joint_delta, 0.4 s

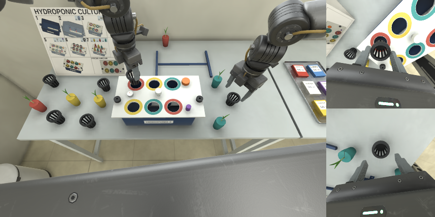R joints 110 51 -125 121 -67 1 40, 436 -356 948, 0 0 -100, -90 -44 0, 75. L joints 109 6 -112 91 -70 19 -67, 532 62 1015, 0 0 -100, -88 -48 0, 54. Torso joints 766. Base. Camera 115 -9 1445, 49 -6 -87, -12 -99 0

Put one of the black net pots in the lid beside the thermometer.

R481515503489500484476500 L500500500500500500500494 B500500500
